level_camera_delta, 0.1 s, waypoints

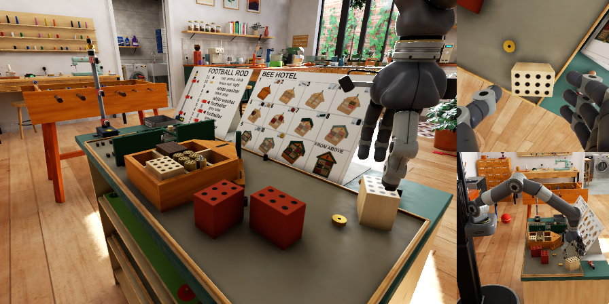R 288 180 408, 0 100 2, 38 -1 92, 92, tips 0 -59 176, 30 56 178, 0 57 178, -30 57 179. Camera 309, 0 36 93, 100 0 0

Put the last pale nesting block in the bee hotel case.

R502502500500500499501t500499500i500500500m500500500r500500500
